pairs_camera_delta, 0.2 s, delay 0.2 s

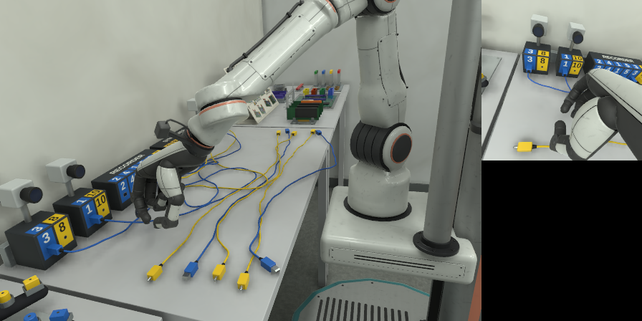R -181 136 712, -13 99 8, -75 -15 65, 7, tips 24 46 154, 25 88 157, 9 61 105, -14 57 94, -30 55 84. Base. Camera 429, -8 -93 -36

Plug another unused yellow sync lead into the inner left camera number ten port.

position x=+33 y=+41 z=-31 rotation rx=-2.3 ry=-12.1 rz=-4.8 thumb thumb_x=+0 thumb_y=+0 thumb_z=+0 index index_x=+0 index_y=+0 index_z=+0 middle middle_x=+0 middle_y=+1 middle_z=+0 ring ring_x=+0 ring_y=+0 ring_z=+0 little little_x=+0 little_y=+0 little_z=+0
